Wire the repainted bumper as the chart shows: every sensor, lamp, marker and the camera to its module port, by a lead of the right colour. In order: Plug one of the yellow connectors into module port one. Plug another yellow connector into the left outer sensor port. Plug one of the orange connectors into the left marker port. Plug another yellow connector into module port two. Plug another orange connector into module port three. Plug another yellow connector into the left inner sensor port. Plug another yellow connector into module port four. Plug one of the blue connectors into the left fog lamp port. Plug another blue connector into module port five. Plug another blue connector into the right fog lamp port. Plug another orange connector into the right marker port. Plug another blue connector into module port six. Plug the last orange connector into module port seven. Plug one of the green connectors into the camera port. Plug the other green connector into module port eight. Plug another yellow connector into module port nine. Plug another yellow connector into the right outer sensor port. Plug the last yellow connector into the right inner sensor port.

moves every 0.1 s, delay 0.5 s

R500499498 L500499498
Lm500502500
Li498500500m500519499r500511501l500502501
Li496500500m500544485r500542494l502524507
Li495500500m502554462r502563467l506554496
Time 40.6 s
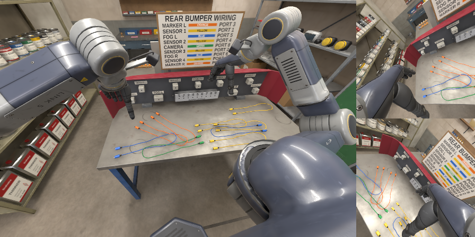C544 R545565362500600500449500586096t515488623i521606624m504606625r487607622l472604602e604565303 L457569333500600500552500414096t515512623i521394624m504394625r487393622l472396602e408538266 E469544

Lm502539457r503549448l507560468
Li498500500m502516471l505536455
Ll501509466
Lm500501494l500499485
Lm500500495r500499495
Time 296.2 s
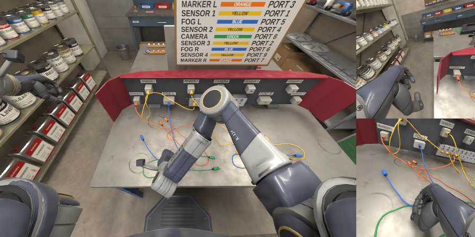C552 R480659302465593514537500593000t518539607i519551608m507545563r490543556l478542551e533568311 L390583338533593519551500414015t518474606i517431607m506456574r490459566l478460559e379583243 E500552

Rt502514490i503489490m500500502r500499502l500499501
Rt500500497i499504497m500499507r500499504l501499503
Rt500488500i498516499m499500507r501497507l501498507
Rt500486500i498517500m499500504r500498507l500499504
Rt499488501m500500502
Ri499504501m500500502r500500502l500500502
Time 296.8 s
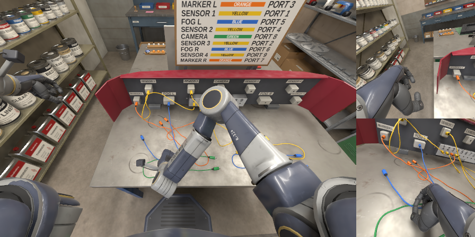C552 R480659302465593514537500593000t518539607i519551608m507545563r490543556l478542551e533568311 L390583338533593519551500414015t518474606i517431607m506456574r490459566l478460559e379583243 E500552

Rt500499500i500501501m500499504r500500502
R501499499
R501494499m500500502l501500501
R501486500
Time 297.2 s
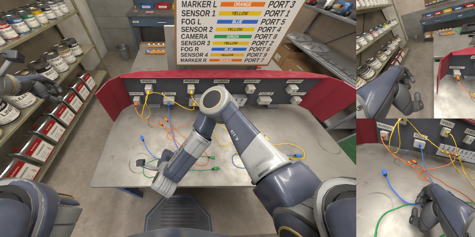C552 R480659302465593514537500593009t518530606i518564607m506544570r490540563l478540557e533568311 L390583338533593519551500414015t518474606i517431607m506456574r490459566l478460559e379583243 E500552

R501475500
R500467499l500499501
R501465499
R501466499
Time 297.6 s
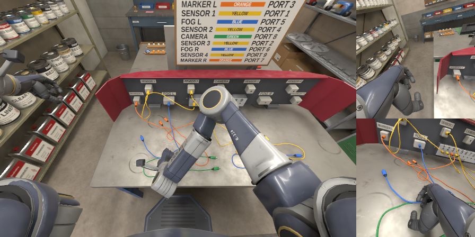C552 R480659302465593514537500593015t517526606i517568608m506543574r490540566l478540558e533568311 L390583338533593519551500414015t518474606i517431607m506456574r490459566l478460559e379583243 E500552

R500472499
R500481499
R501491499
hold
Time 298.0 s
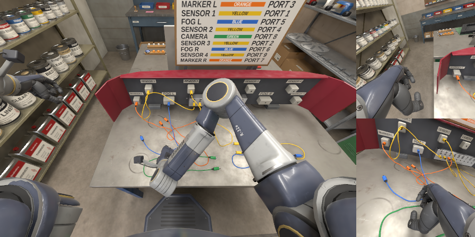C552 R480649302465593514537500593015t517526606i517569608m506544574r490540566l479539559e535561312 L390583338533593519551500414015t518474606i517431607m506456574r490459566l478460559e379583243 E500552

hold
R497497504
R492494510500499501500
R485489518500497501500
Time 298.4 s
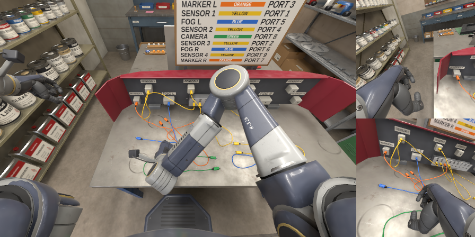C552 R480637302465593514537500593015t517526606i517569608m506544574r490540566l479539560e537553313 L390583338533593519551500414015t518474606i517431607m506456574r490459566l478460559e379583243 E500552

R478486526500496500500
R473488532500495500500i500499500
R470494535500495500500
R470505536501495501500
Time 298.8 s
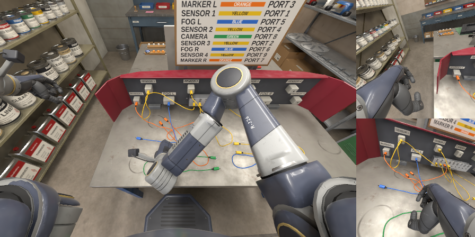C552 R480636303465593514536500593015t517526606i517569608m506544574r490540566l479539560e538552313 L390583338533593519551500414015t518474606i517431607m506456574r490459566l478460559e379583243 E500552

R472515533501495501500
R477521527500496500500
R482524521500497500500
R490524511
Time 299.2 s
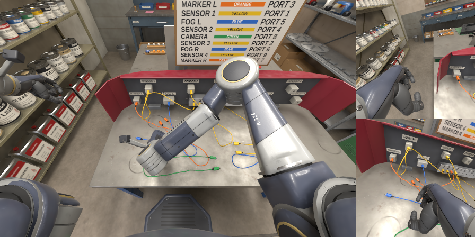C552 R472632312465593512532500595015t517526606i517569608m506544574r490540566l479539560e540548313 L390583338533593519551500414015t518474606i517431607m506456574r490459566l478460559e379583243 E500552

R497522504501499501500
R500516500
R500509499
R501504499500500500500
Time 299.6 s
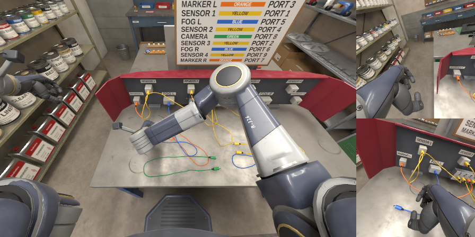C552 R459636327464593509525500597015t517526606i517568608m506544574r490540566l479539560e536552313 L390583338533593519551500414015t518474606i517431607m506456574r490459566l478460559e379583243 E500552

hold
hold
hold
R497504499
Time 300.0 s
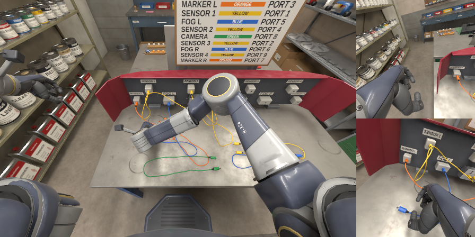C552 R455646332463593508523500597015t517526606i517568608m506544574r490540566l479539560e533559312 L390583338533593519551500414015t518474606i517431607m506456574r490459566l478460559e379583243 E500552

R492510499500499500500
R488517499
R486521500500499500500
R490520500
R495517499
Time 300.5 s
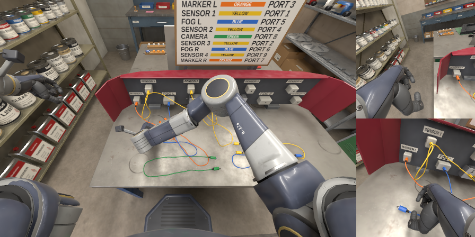C552 R455647332463593508523500597015t517526606i517568608m506544574r490540566l479539560e533559312 L390583338533593519551500414015t518474606i517431607m506456574r490459566l478460559e379583243 E500552

R498512499
R500508500
R500504500
Ri500501500
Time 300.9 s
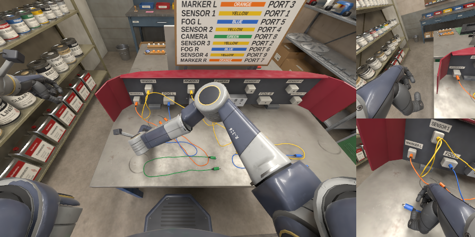C552 R450654332463593508521500598015t517526606i517568608m506544574r490540566l479539560e528565310 L390583338533593519551500414015t518474606i517431607m506456574r490459566l478460559e379583243 E500552

hold
Rt499500501
Rt500503501i500497501
Rt500504501i500496501
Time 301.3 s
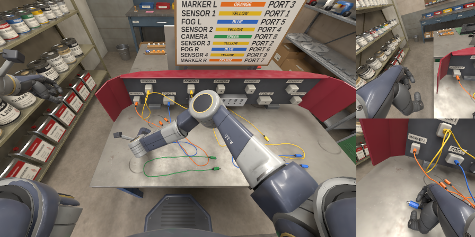C552 R448660333463593508521500598015t517526606i517567608m506544574r490540566l479539560e525569308 L391583338533593519551500414015t518474606i517431607m506456574r490459566l478460559e379583243 E500552

Rt500504501i500496501
Rt500503500i501495500
Ri500495500
Rt499502500i500495500
Rt499503501i500496501
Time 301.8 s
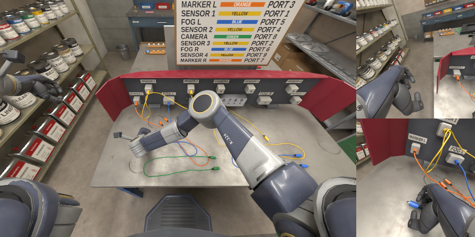C552 R448660333463593508521500598014t518526606i518567607m506544574r490540566l479539560e525569308 L390583338533593519551500414015t518474606i517431607m506456574r490459566l478460559e379583243 E500552

Rt499503501i500496501
Rt500502499i501497499
Rt501511495i502489494m500500497r500501498l501501498
Rt502519490i504483489r500500497
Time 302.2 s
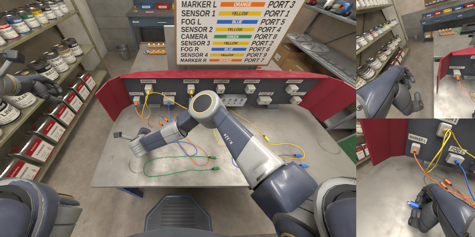C552 R448660333463593508521500598007t518530606i518561607m506544574r490540566l479539560e525569308 L390583338533593519551500414015t518474606i517431607m506456574r490459566l478460559e379583243 E500552

Rt502520489i504482488m500500497r500500497l501500497
Ri504482489m500500497r500500497l500500497
R502499497m500500497r500500497
R502494498m500500497r500500497l500500498
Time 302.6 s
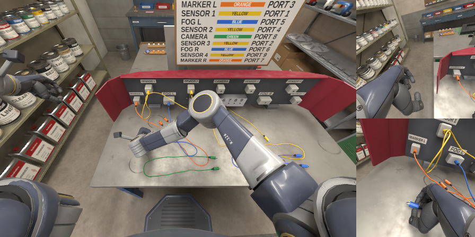C552 R448660333463593508521500598004t518532606i518559608m506544574r490540566l479539560e525569308 L390583338533593519551500414015t518474606i517431607m506456574r490459566l478460559e379583243 E500552

R501484499m500500497r500500497l501501498
R500473499t501515492i503485491m500500497l501501498
R501465499t500510495i502489494m500500497r500501497l500501498
R501461499t500508496i501491495m500500497l500500498
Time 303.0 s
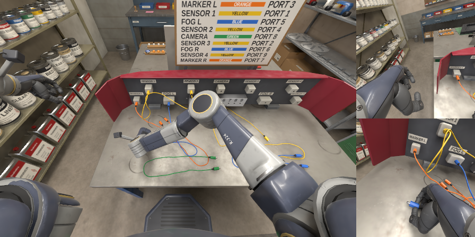C552 R448660333463593508521500598001t518534605i519557606m506544570r490540563l479539556e525570308 L390583338533593519551500414015t518474606i517431607m506456574r490459566l478460559e379583243 E500552

R501468499r500501498l500501498
R501479499t501510495i502489494m500501498
R501490499t501509495r500501499l500501499
R500496499t501508496i502490495
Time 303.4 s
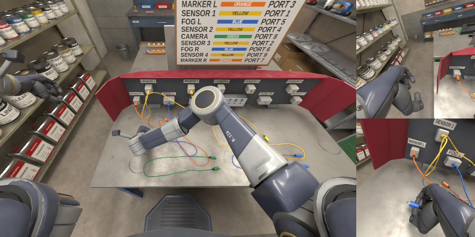C552 R448654332463593508521500598001t518535606i519558607m506544566r490540559l479540553e526565309 L391583338533593519551500414015t518474606i517431607m506456574r490459566l478460559e379583243 E500552

Rr499501499
Rr499502499
hold
hold
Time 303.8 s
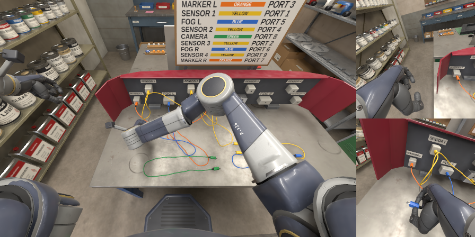C552 R448641332463593508521500598002t518534606i518558608m506544563r490541557l479541551e529557311 L390583338533593519551500414015t518474606i517431607m506456574r490459566l478460559e379583243 E500552

R508498500499502500500
R517496502498505501500
R530493506497510503500
R542491508495514504500
R550490509493516504500
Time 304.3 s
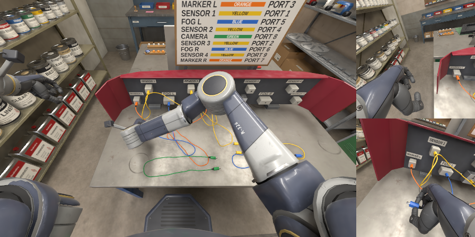C552 R448640332463593508521500598002t518534606i518558608m506545562r490543556l478542551e529556311 L390583338533593519551500414015t518474606i517431607m506456574r490459566l478460559e379583243 E500552

R555489510493518504500t501510495i502488493
R556488511493519504500t501512494i503487492
R556489510492519504500t501514493i503485491
R555489510492519505500t502516491i504483489
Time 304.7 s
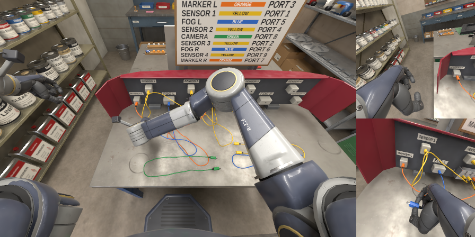C552 R457638334462592508532505595002t518534606i518558608m506545562r490543556l478542551e535555312 L391583338533593519551500414015t518474606i517431607m506456574r490459566l478460559e379583243 E500552

R556490510493519505500t502518490i504482488
R556492510494518505500t503519489i504481488
R556496510494519505500t502517490i503483489
R556500510495520507500t502513493i503487492
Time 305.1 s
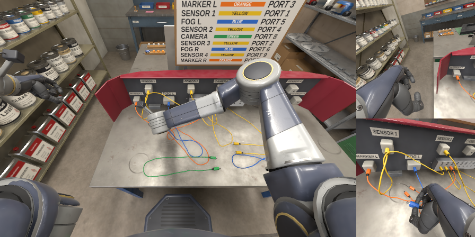C552 R480633339458590510555517581002t518534606i518558608m506545562r490543556l478542551e554550315 L390583338533593519550500414015t518474606i517431607m506456574r490459566l478460559e379583243 E500552

R556504510496520508500t501509496i502491495m500501499r500501499
R557507509496520508500t501508496m500501500
R557507509496520507500i502491495
R556507509496520507500m500500501
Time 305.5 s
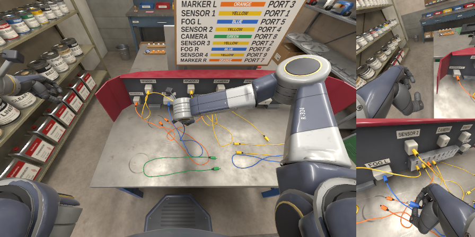C552 R504630344454588513574530560002t518534606i518557607m506545562r490543556l478542551e575546311 L390583338533593519551500414015t518474606i517431607m506456574r490459566l478460559e379583243 E500552

R556508510496520508500
R554508511497519508500
R549508511497518507500
R537509514498514505500
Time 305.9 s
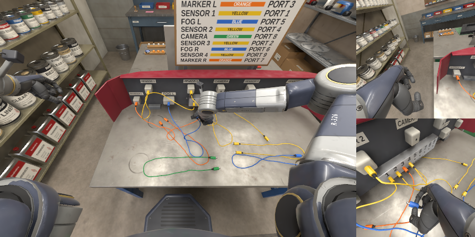C552 R528631349449583522584542533003t518534606i520558608m506546562r490544555l478542550e594547303 L390583338533593519551500414015t518474606i517431607m506456574r490459566l478460559e379583243 E500552

R525510517499509503500
R512510519499504501500
R504510518
R500507514
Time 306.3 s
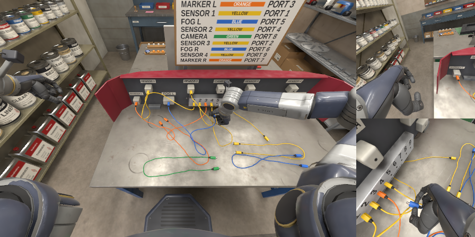C552 R549634354448579532585552509003t518534606i520558608m506546563r490544555l478542550e609550292 L390583338533593519551500414015t518474606i517431607m506456574r490459566l478460559e379583243 E500552

R500504508
hold
hold
R501500499
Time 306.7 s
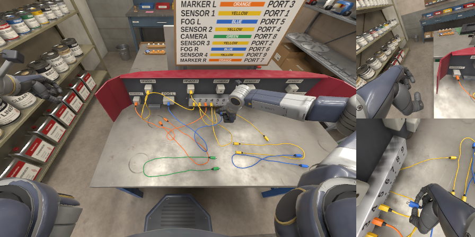C552 R561639363448577537582557494003t518534606i520558608m506546563r490544555l478542550e611554289 L390583338532593519551500414015t518474606i517431607m506456574r490459566l478460559e378583243 E500552

hold
hold
R500500507500501500500
R500500514499502501500
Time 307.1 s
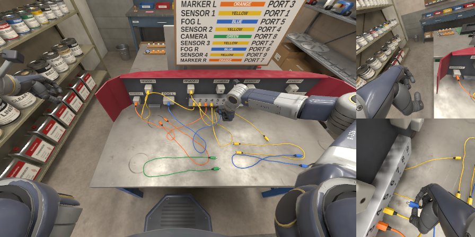C552 R561641366449577537582557495003t518534606i520558608m506546563r490544555l478542550e609556292 L390583338532593519551500414015t518474606i517431607m506456574r490459566l478460559e379583243 E500552

R500500518498502501500
R500500519499502500500
R500500517
R500499513
R501499509
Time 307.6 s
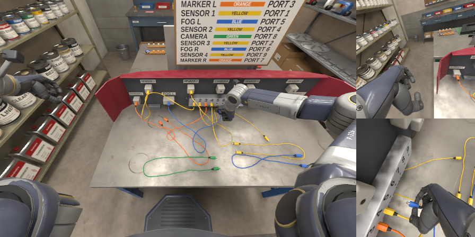C552 R561641367449577537582557494003t518534606i520558608m506546563r490544555l478542550e608557293 L390583338532593519551500414015t518474606i517431607m506456574r490459566l478460559e379583243 E500552

R501499506
R500499506
R500498507
R500498508t502510496i501488493r500500501
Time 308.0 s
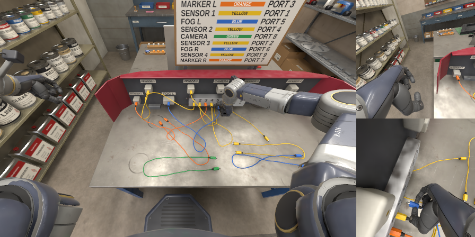C552 R561642375449578537581557491003t518534606i520558608m506546563r490544555l478542550e603559297 L390583338532593519551500414015t518474606i517431607m506456574r490459566l478460559e379583242 E500552

R499498510t503512495i502486492
R499498510t504514493i503485491
R500498510t505516492i504483489
R499499507t504518490i504482488
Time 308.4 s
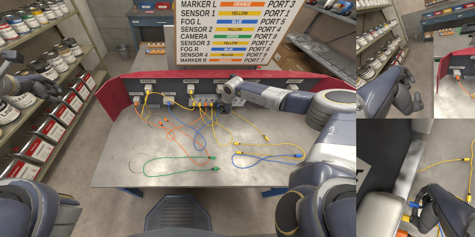C552 R561642379449578537581557491003t518534605i520558608m506546563r490544555l478542550e601560299 L390583338532593519551500414015t518474606i517431607m506456574r490459566l478460559e379583243 E500552

R499499505i504481488
R499498504
R500497504
R500498500
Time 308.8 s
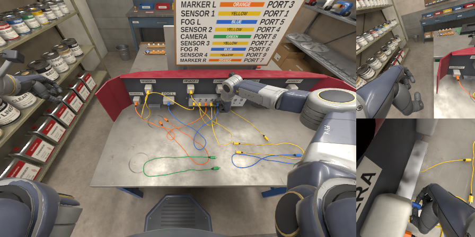C552 R560641382450578537582557491002t518535605i518558608m506546563r490544556l478542551e599561301 L390583338532593519551500414015t518474606i517431607m506456574r490459566l478460559e379583243 E500552

R501499496
R502499494
R502499494t503517491i504483489
R501499496t502514493i503486491r500500499
